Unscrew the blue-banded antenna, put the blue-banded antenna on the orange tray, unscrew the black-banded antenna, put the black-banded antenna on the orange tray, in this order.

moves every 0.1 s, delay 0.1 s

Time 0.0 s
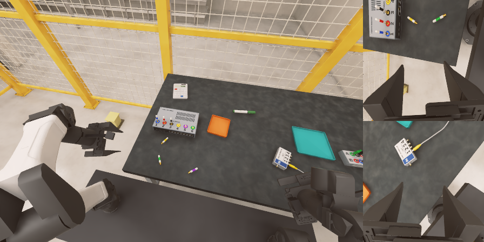C553 R607633279529586542524536410075 L439633323536588530499533406075

hold
L501499502502504502500
L502497505504511505500
L505494513509525511500
L509493521515540517492
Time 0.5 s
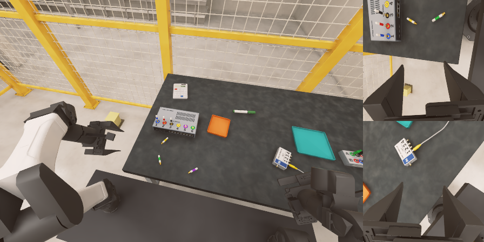C553 R607633279529586542524536410075 L440632324534589530482537409075

L513492527519550521500
L514491529519553523492
L514491530518555523500
L514493530517555523492
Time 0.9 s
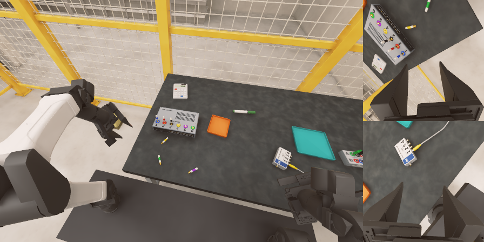C553 R607633279529586542523536410075 L445628335528591530419540457059

L514496529516555523500
L515498528515555523492
L515500529514556523500
L515502530513556523492
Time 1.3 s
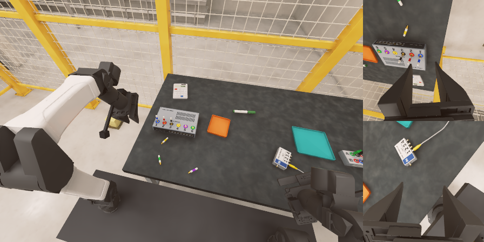C553 R607633279529586542524536410075 L451627346522593530407512534043

L515503531512557524500
L515505531511557523492
L515507530510557523500
L514509528509557523500
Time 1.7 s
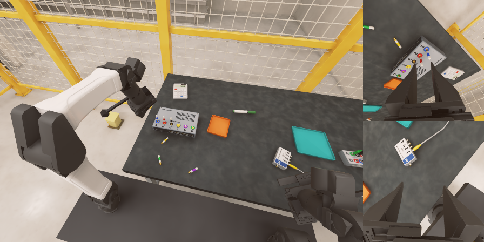C553 R607633279529586542524536410075 L456629358515594529460479589027

L514510526508554521500
L513510523506548519500
L510509518504538515500
L507508511503526511500
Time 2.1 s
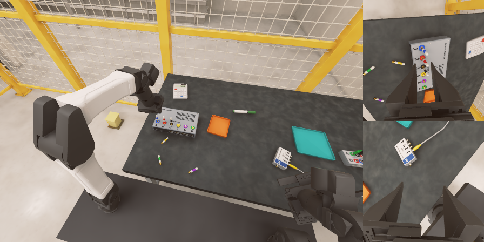C553 R607633279529586542523536410075 L461633367510595530529469590027

L504505506501514506500
L502503502500506503500
hold
hold
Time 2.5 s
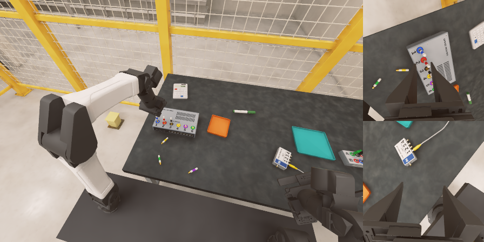C553 R607633279529586542524536410075 L462633369509595530542469586027

L504503504498503501500
L508505508497506503500
L512512512494511505500
L512519512490516507500
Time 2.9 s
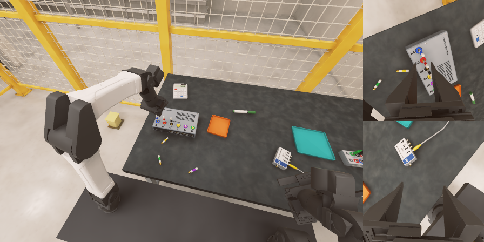C553 R607633279529586542524536410075 L464635371508596527547473584027

L508526509488519508500
L504530504487521508500
L503532499487520507500
L503531499489517505500
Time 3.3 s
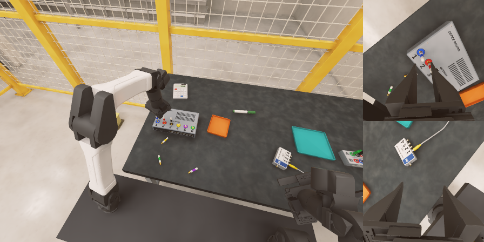C553 R607633279529586542523536410075 L466645374502600510569492572027

L501528499493511503500
L500524500
L500519500
L500514500499500500500
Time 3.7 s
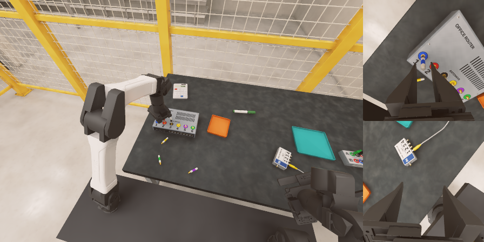C553 R607633279529586542523536410075 L467655373499600502578499563027

hold
hold
hold
L499503499499500500473
hold
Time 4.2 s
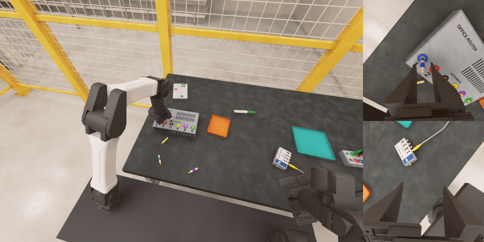C553 R607633279529586542524536410075 L467657374499600502578500563027

hold
hold
L500503501499496500500
L499502500499476499500
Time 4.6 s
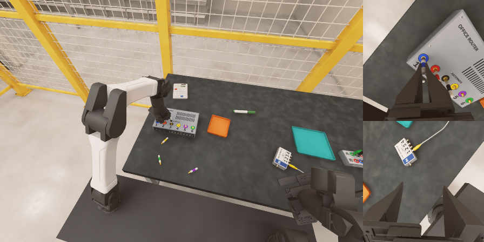C553 R607633279529586542524536410075 L467657373499600501578500563007

L496501500500453499500
L496501500500440500500
L497501499500436500500
L498501499500436500500
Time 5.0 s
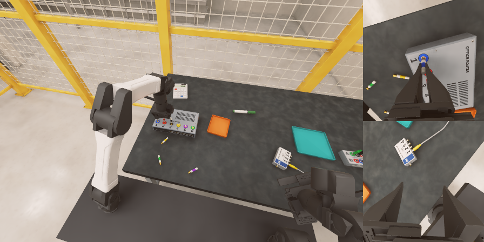C553 R607633279529586542524536410075 L466657373499600501526500596007

L499501499500437500500
L499501498500436500500
L500501498500436499500
L500501499500436499500
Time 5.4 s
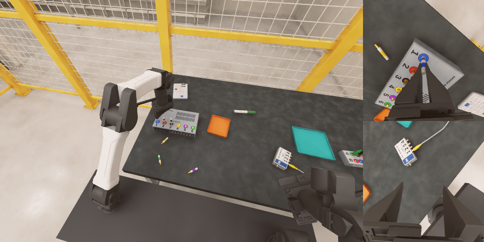C553 R607633279529586542524536410075 L466657373499600501443498582007

L500501499499437500500
L501501499499437500500
L501501499500437499500
L501501499500437499500
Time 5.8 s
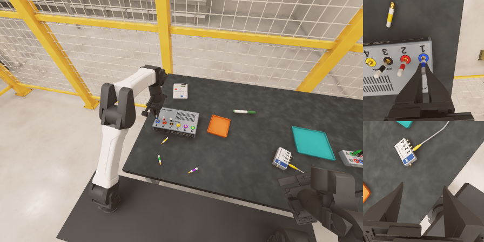C553 R607633279529586542524536410075 L467657373499600501400499498007

L501501499500438500500
L501500499500438500500
L502499500500437500500
L502497500500437499500
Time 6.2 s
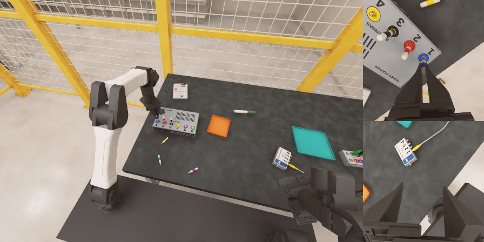C553 R607633279529586542524536410075 L467657373499600501429499430007

L501495500500438499500
L501493501501441500500
L500491501501449500500
L498491501502467499500
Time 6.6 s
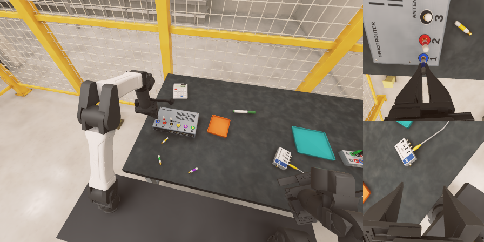C553 R607633279529586542524536410075 L467657373499600499511499401007

L499491501502486499500
hold
L499490501501499500500
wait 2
L500490502502499500520
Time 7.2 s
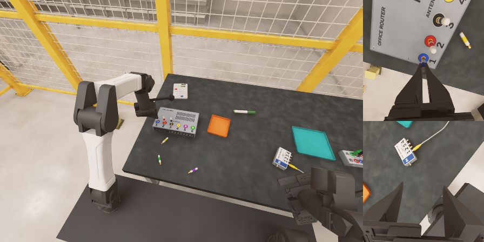C553 R607633279529586542524536410075 L467657373499600498523499403007

hold
hold
hold
L500491501501504500500
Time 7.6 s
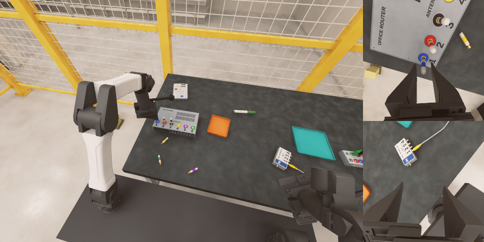C553 R607633279529586542524536410075 L467656373499600499523499403027

L501492501501524499500
L502495500501547499500
L501500498500559500500
L499503497499562501500
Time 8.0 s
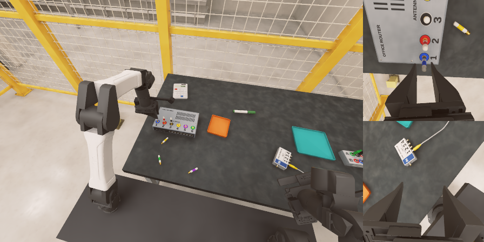C553 R607633279529586542524536410075 L468654373500600501482501402027

L496503498498562501500
L497502499499563500500
L499501499499563500500
L500502499499563500500
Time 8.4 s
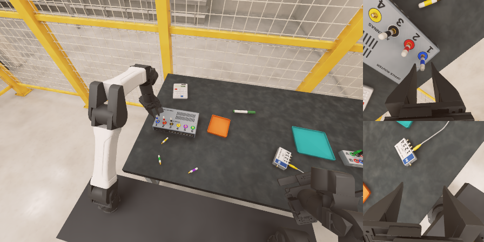C553 R607633279529586542523536410075 L467654372499600500409500459027

L500502500499563500500
L499503500500563500500
L498503501500562500500
L498503501499563501500
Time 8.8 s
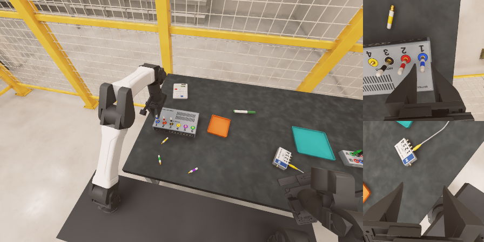C553 R607633279529586542523536410075 L466655373499600500410499544027

L499502501499562501500
L500501501499562500500
L500499502500563499500
L501498502500562499500
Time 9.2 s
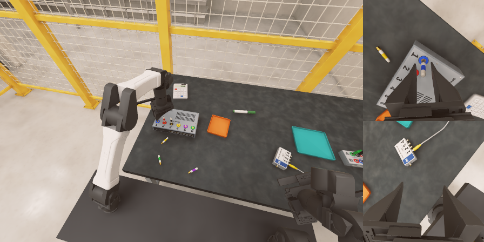C553 R607633279529586542523536410075 L466656373499600499475501597027

L501499502500563499500
L501500501500563500500
L501500501500559500500
L502499500500552500473
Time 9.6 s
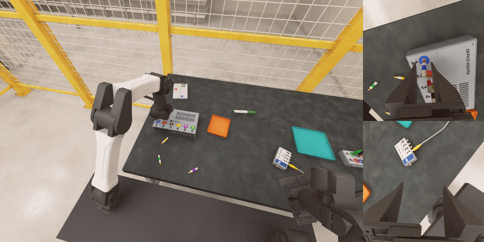C553 R607633279529586542523536410075 L466657374499600500556501583027

L503498500500534499500
hold
L500498499500503500500
L500498499500497500500
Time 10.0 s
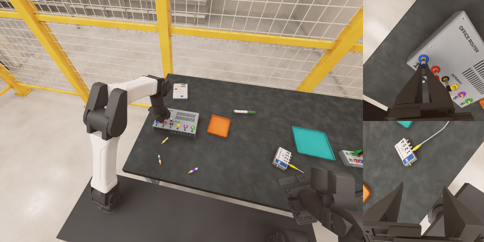C553 R607633279529586542524536410075 L467657374499600500578501563008

L498498500501476500500
L498498500501453500500
L498498499501440500500
L498498499501437500500
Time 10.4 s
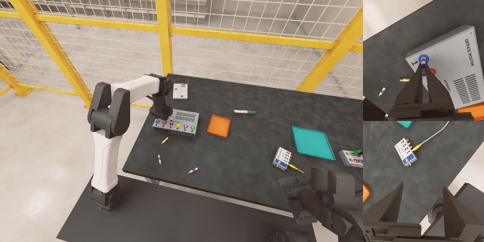C553 R607633279529586542524536410075 L466657373499600500546501589008

L499498499501437501500
L501498499500437500500
L501498499500437500500
L501498499501437500500
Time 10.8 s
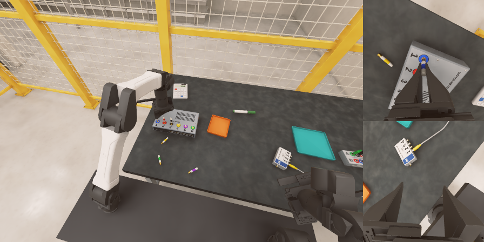C553 R607633279529586542524536410075 L466657373499600499452500588008

L502498499501438500500
L502498499501438500500
L502498500501437500500
L502499500501437500500
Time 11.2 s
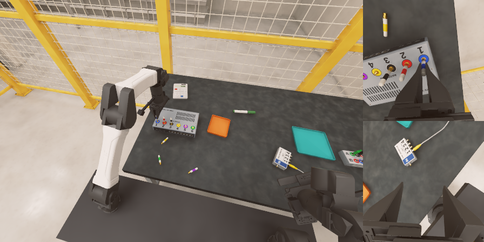C553 R607633279529586542524536410075 L467657372499600500402499520008

L502499499500437500500
L502499499500437500500
L502498500500438500500
L502497500501438500500
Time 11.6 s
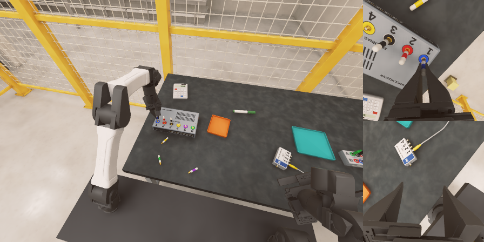C553 R607633279529586542524536410075 L467657373499600500415499447008

L501495500501437500500
L501493500501437499500
L500491500501441499500
L500490500501449499500
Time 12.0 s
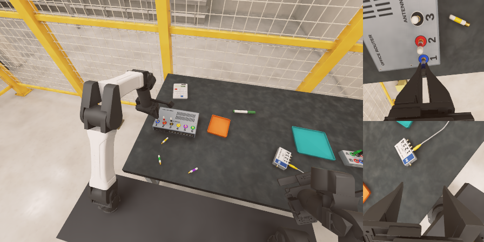C553 R607633279529586542523536410075 L468657373498600500494499400008

L498489500501467499500
hold
hold
L499489499501499500500
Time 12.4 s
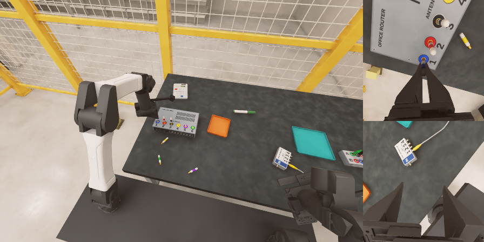C553 R607633279529586542523536410075 L468657373499600499522499402008

L500489499
hold
L498488500501499499519
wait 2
L500490500
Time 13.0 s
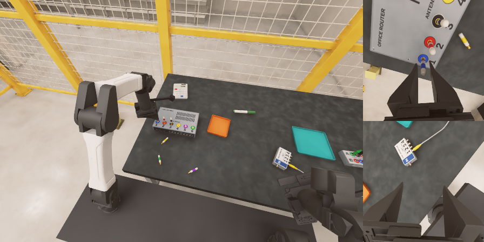C553 R607633279529586542524536410075 L467657373499600498523499403027

L500490501502504500500
L499493500501523500500
L499495500501545499500
L500499500500559499500
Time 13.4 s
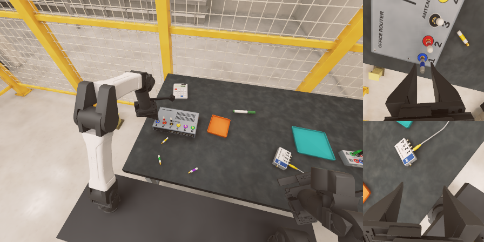C553 R607633279529586542524536410075 L468654373499600500502500400027

L499502499499562500500
L498503498498563501500
L497503499499562501500
L499502499499563500500
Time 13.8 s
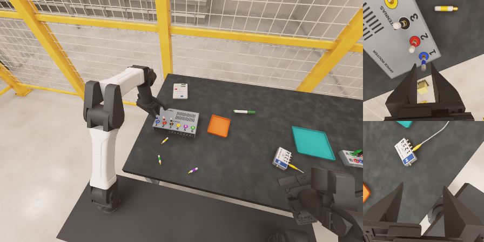C553 R607633279529586542524536410075 L467654373499600500434500425027

L500501499499563500500
L500502500499563500500
L499503500499563500500
L499503501499563500500
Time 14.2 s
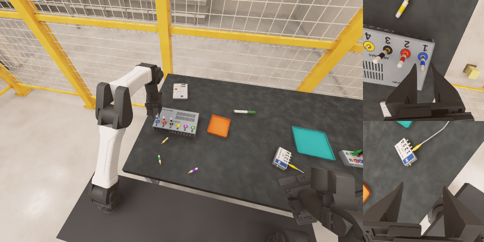C553 R607633279529586542524536410075 L467654372499600500401499513027

L499503501499562500500
L499504501499562500500
L499503500499562500500
L500500501500563500500
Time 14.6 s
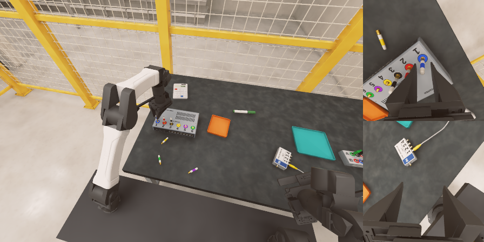C553 R607633279529586542524536410075 L466656373499600499445500584027

L501498502500563499500
L501498502500563499500
L501498502500563499500
L501499501500559500500
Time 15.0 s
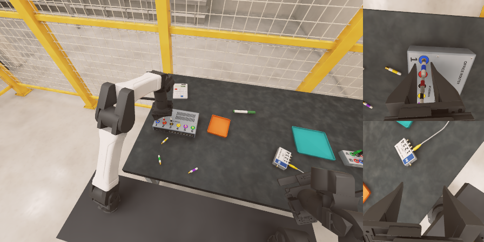C553 R607633279529586542524536410075 L466656373499600499518501598027

L502499500500552500473
L503499499500533500500
hold
hold
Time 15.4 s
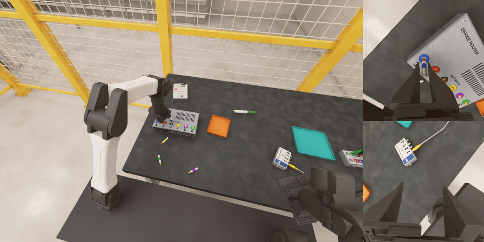C553 R607633279529586542524536410075 L466656374499600500577501564008

L500499499500497500500
L499500500501476500500
L497500500501453500500
L497500500501440500500
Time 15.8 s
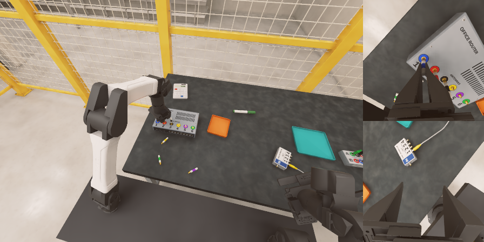C553 R607633279529586542524536410075 L467657373499600500563501578007

L498501500500437500500
L500501499500437501500
L500501499500437501500
L501501499501438500500
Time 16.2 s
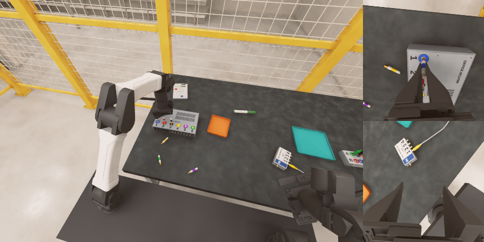C553 R607633279529586542523536410075 L466657373499600500482500598007

L501501499501437500500
L502501499500437500500
L502501499500437500500
L502501499500438500500
